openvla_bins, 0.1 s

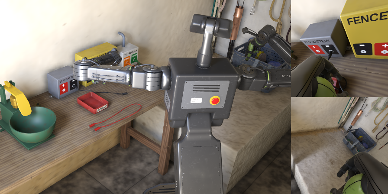R 553 -220 1985, -24 79 56, 17 -53 83, 15, tips 15 26 124, 15 69 125, 6 43 74, -10 40 66, -21 39 60. L -262 -84 2084, 3 70 71, 99 6 -9, 15, tips 15 -26 124, 15 -68 125, 7 -44 74, -10 -40 66, -21 -39 59. Base. Camera 1181, 8 -83 -55

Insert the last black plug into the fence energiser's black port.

128 128 128 128 128 128 38 128 128 128 128 128 128 128 128 128 128 128 128 128 128 128 137 128 130 126 145 140 41 128 128 128 128 128 128 128 128 128 128 128 128 128 128 128 128 128 128
